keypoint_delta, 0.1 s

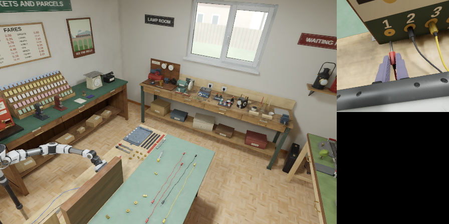R -451 1367 1133, 63 70 -33, -46 -1 -89, 14. Base. Camera 1431, 3 52 85, 100 -6 0

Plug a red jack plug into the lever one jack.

R509504495494500489506500513 B500500500
